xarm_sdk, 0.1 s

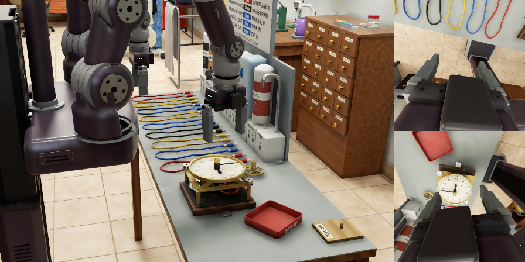R 370 -92 235, 0 1 -100, -95 -31 0, 94. L 237 350 237, 0 0 -100, -1 -100 0, 94. Base. Camera -38 -1173 711, 27 88 -38, 96 -29 1
right.set_servo_cartesian([370.5, -92.2, 235.0, 180.0, 0.5, -71.8])
right.set_gripper_position(850)
left.set_servo_cartesian([237.2, 350.0, 237.2, -180.0, 0.2, -0.5])
left.set_gripper_position(850)
base.move(0.0, 0.0, 0.0)

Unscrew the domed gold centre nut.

right.set_servo_cartesian([370.6, -88.1, 235.3, 179.9, 0.3, -71.8])
left.set_servo_cartesian([237.2, 354.1, 235.6, -180.1, 0.2, -0.5])
base.move(4.5, 33.8, 0.0)
